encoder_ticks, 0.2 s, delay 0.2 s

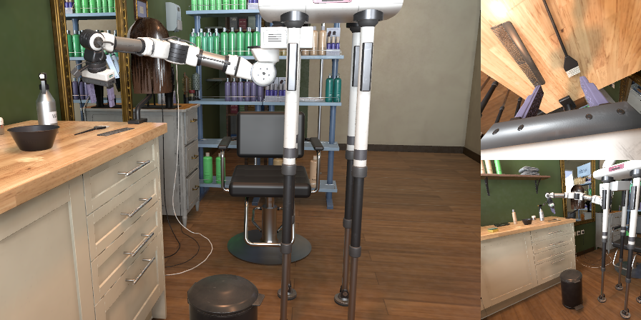R joints -10 104 -97 52 -87 108 -16, 792 326 1017, 7 -32 -95, 96 -22 15, 72. Torso joints 630. Camera 52 1786 1153, 15 -96 -22, -99 -16 0
1932,3237,947,2644,1054,3275,1864,72,630

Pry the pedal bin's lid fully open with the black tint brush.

1854,3203,927,2424,1042,3285,1590,72,630
